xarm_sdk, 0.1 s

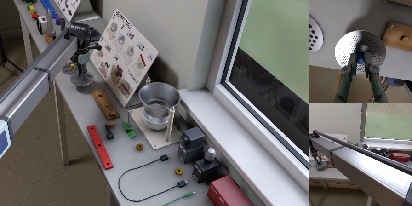R 783 -604 71, 0 0 -100, -96 -27 0, 15. Camera -517 -208 1089, 64 -40 -65, -45 -89 9
arm.set_servo_cartesian([783.4, -603.6, 71.3, 179.8, 0.0, -74.2])
arm.set_gripper_position(131)

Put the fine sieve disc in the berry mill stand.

arm.set_servo_cartesian([737.5, -627.8, 135.1, 179.8, 0.0, -76.6])
arm.set_gripper_position(0)
